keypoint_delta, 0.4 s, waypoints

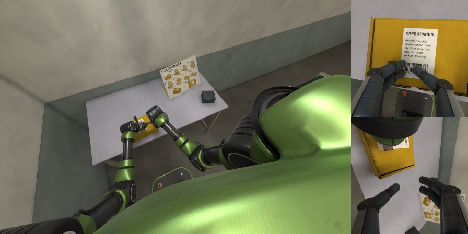R -161 781 436, -29 74 60, -32 -67 67, 40, tips 0 -29 145, 12 28 147, -12 28 147. L -288 875 388, -28 93 25, 87 13 48, 12, tips 0 14 145, 12 -15 147, -12 -15 146. Base. Camera 972, 0 87 50, 100 0 0

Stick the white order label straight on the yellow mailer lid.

R522502505496497505494487506t500500500i500500500m500500500 L496491520510503502491500492t500510503i500500500m500499501 B500500500
